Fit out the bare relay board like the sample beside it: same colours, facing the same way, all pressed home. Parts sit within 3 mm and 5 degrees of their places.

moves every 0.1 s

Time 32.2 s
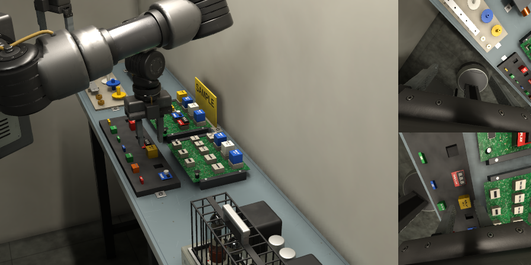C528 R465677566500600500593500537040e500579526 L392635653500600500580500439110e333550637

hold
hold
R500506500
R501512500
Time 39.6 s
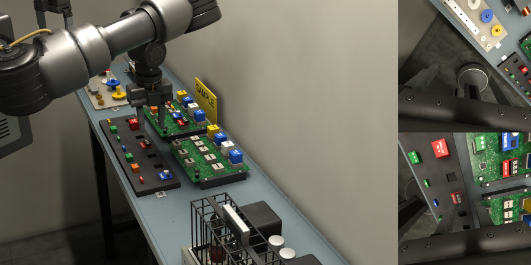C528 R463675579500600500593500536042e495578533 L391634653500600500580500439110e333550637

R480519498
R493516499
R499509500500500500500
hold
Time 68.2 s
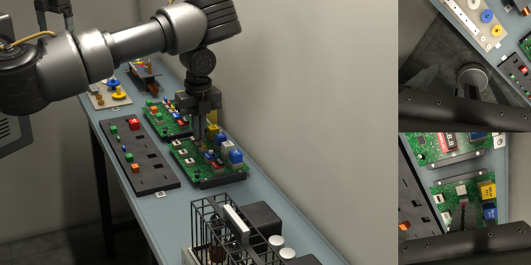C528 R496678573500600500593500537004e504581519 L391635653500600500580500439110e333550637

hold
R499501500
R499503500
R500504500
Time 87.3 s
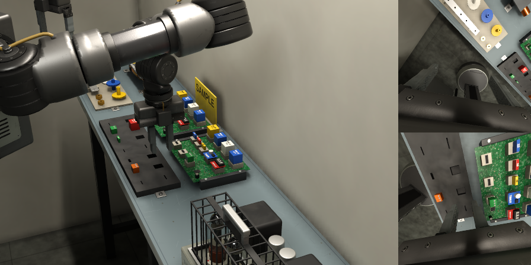C528 R471673549500600500593500536030e509578508 L391635653500600500580500439110e333550637

R452507494e484503534
R458511494
R472515496
R486516498
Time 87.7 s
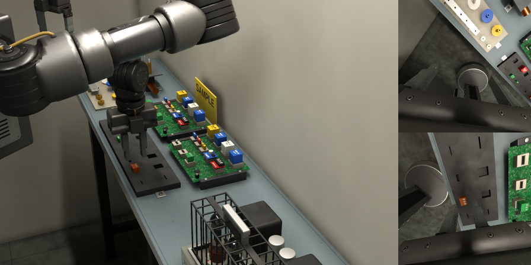C528 R457677548500600500593500536030e503580520 L391635653500600500580500439110e333550637

R496511499
hold
hold
hold
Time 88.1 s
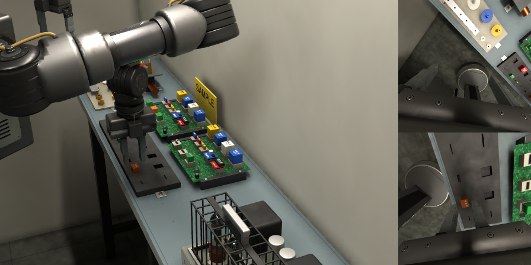C528 R456679548500600500593500536030e503582521 L392634653500600500580500439110e333550637

hold
R500506500
R501511500
R501514500
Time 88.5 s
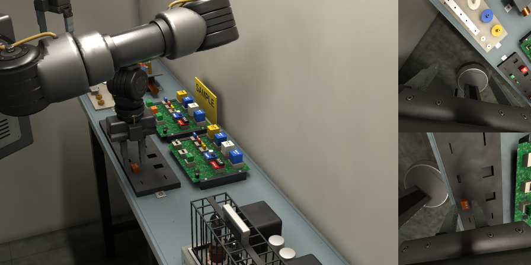C528 R456682548500600500593500536030e503584522 L391635653500600500580500439110e333550637

R500512500
R499510500
R500506500
hold
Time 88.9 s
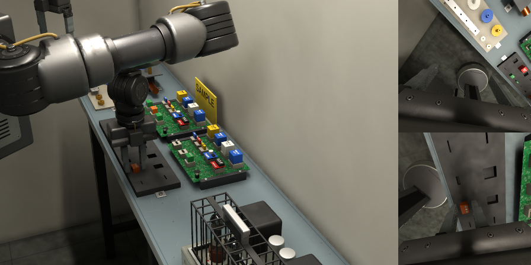C528 R456685548500600500593500537030e503588522 L391635653500600500580500439110e333550637

hold
hold
R500500500500500500470
hold
hold
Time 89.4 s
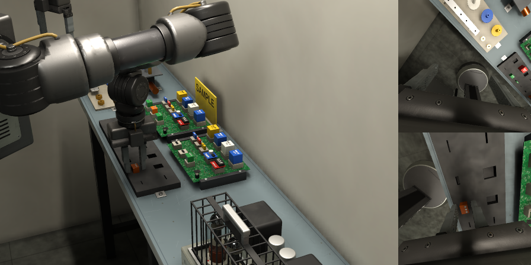C528 R457685548500600500593500537021e503588522 L391635653500600500580500439110e333550637

hold
hold
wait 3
R499493499
R500483500
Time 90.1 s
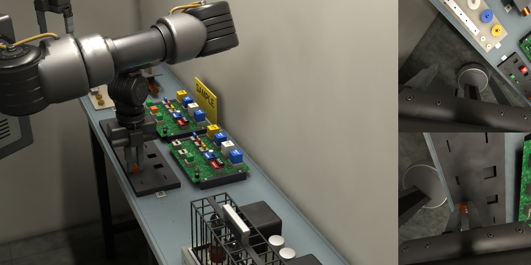C528 R456685548500600500593500536015e503587522 L391635653500600500580500439110e333550637

R505470503
R512464506
R526470513e505473482
R539483520e508484480
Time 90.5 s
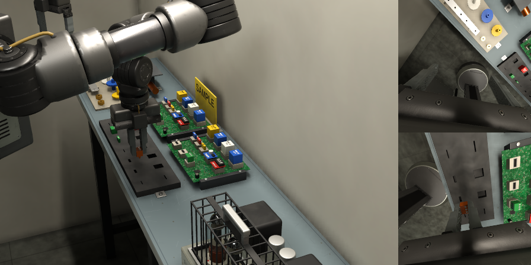C528 R461673550500600500593500537015e504578517 L391635653500600500580500439110e333550637

R549494526e508493482
R551500527
R547504525
R538507521
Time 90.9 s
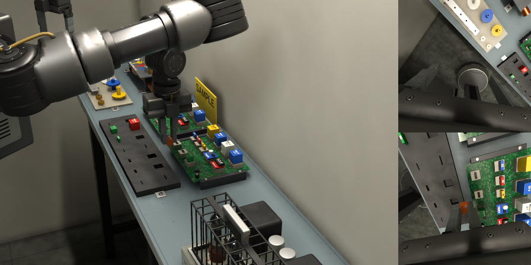C528 R480672560499600500593501536015e507577512 L392635653500600500580500439110e333550637

R523513513
R510516506
R502513501
hold
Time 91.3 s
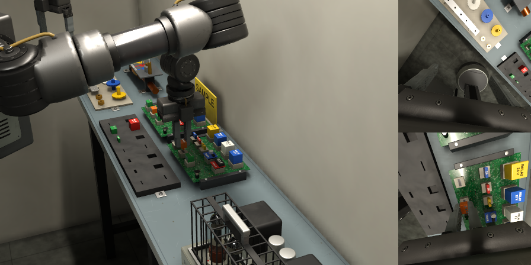C528 R486677563500600500593500537015e507580513 L391635653500600500580500439110e333550637

hold
hold
hold
hold
R500501500
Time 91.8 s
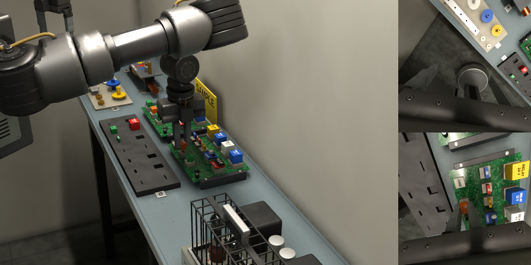C528 R486677563500600500593500537015e507581513 L391635653500600500580500439110e333550637

R500503500
R499504500
R499505500
R499507500
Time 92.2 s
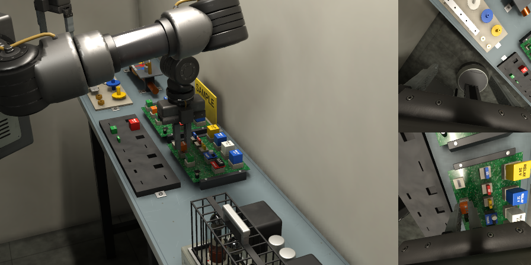C528 R486679563500600500593500536015e507581513 L392635653500600500580500439110e333550637

R499509499
R499511499
R499514499
R499517499
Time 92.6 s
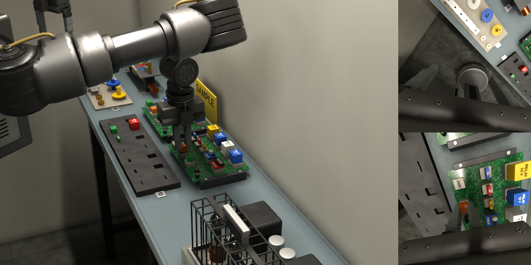C528 R486680563501600501593499536015e507582514 L391634653500600500580500439110e333550637

R499518499
R499516499
hold
R499511499
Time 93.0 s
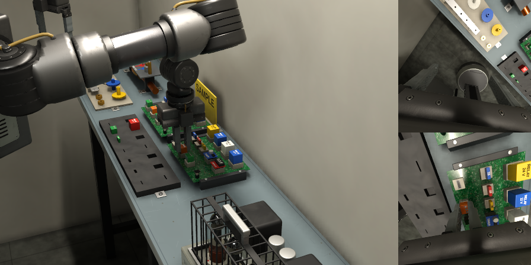C528 R486680563501600501593499536015e507583514 L391634652500600500580500439110e333550637

R499506499
R499502499
R499499499
R499498499
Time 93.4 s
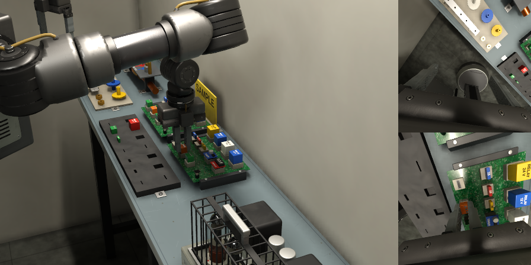C528 R486680563500600500593500536015e507583513 L392635653500600500580500439110e333550637

hold
hold
R499498499500500500510
hold
hold
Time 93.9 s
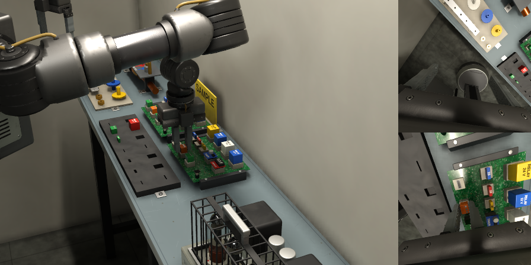C528 R486680563500600500593500537025e507583513 L392635653500600500580500439110e333550637

hold
R500495500
R500489501
R495483505
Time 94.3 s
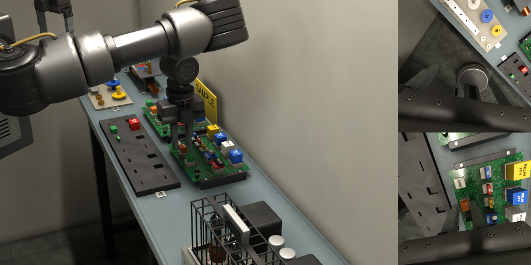C528 R485677563500600500593500536025e507581513 L392635653500600500580500439110e333550637

R485481511
R472485518500500500505e486487523
R461492526
R455499532
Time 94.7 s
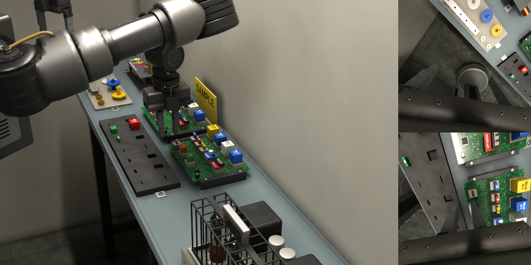C528 R475672571500600501593499536030e503577520 L391634653500600500580500439110e333550637

R452502534
R452502533
R452501533
R452501533
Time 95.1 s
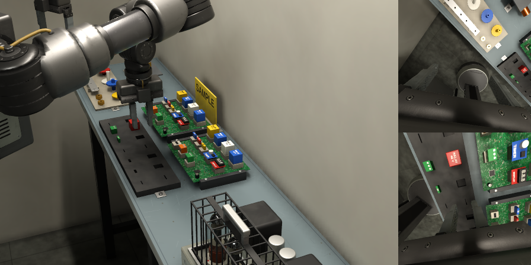C528 R457673584500600500593500536030e491579537 L391635653500600500580500439110e333550637

R452501533
R454503532
R457507530
R466512523
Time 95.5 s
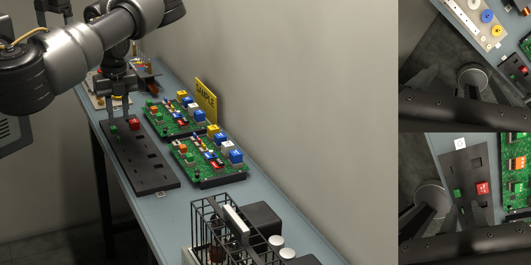C528 R439675597500600500593500536030e476581551 L391635653500600500580500439110e333550637

R480516513
R493514505
R499508501
R501502500
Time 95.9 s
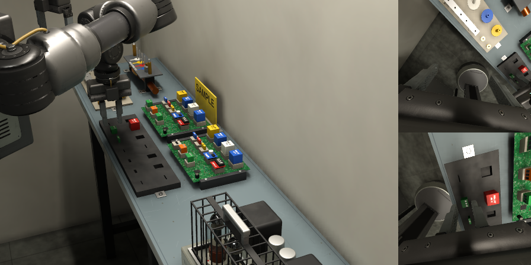C528 R436679599500600500593500536030e471586555 L392635653500600500580500439110e333550637

hold
R500500500
R500501500
R500505500
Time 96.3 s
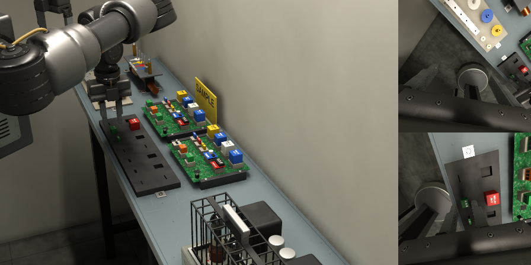C528 R436680599500600500593500536030e471586555 L391635653500600500580500439110e333550637

R501510500
R500513500
R500513500e497505502
R500510500e499503501
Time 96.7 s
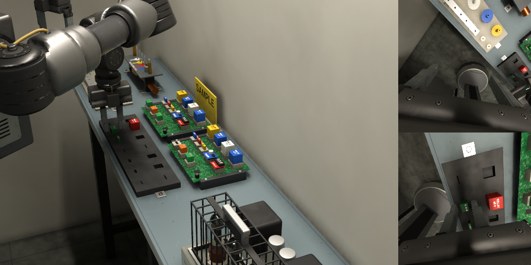C528 R436684599500600500593500536030e470588556 L391635653500600500580500439110e333550637

R500506500
hold
hold
R501500499500500500470
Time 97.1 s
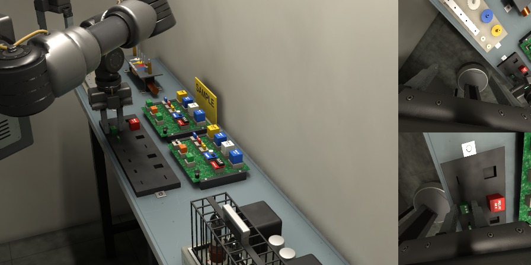C528 R436685599500600500593500536030e470589556 L391634653500600500580500439110e333550637

hold
hold
hold
R499500500
hold
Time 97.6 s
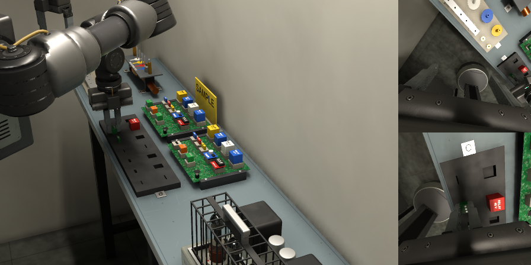C528 R436685599500600500593500536015e470589556 L391635653500600500580500439110e333550637

hold
R500500500
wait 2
R500493500
R501484500
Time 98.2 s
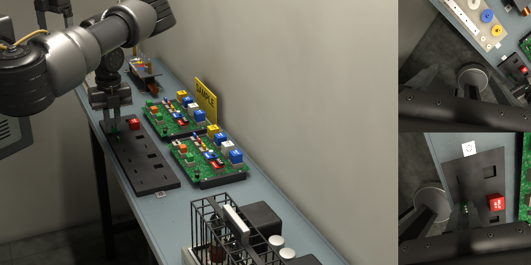C528 R436684599500600500593500536015e470589556 L391635653500600500580500439110e333550637

R504471498
R510465494
R523470487
R536482481
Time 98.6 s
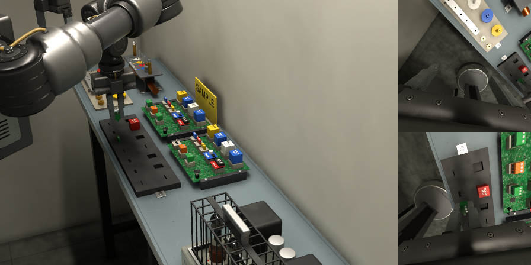C528 R442673596500600501593499536015e474580552 L391635653500600500580500439110e333550637

R546493476
R549498474
R550500473
R549500473
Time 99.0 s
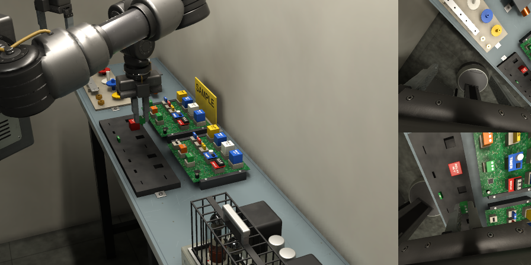C528 R460672586500600501593500536015e488578540 L392635653500600500580500439110e333550637

R549500473
R548500475e527495466
R543504477
R535508482
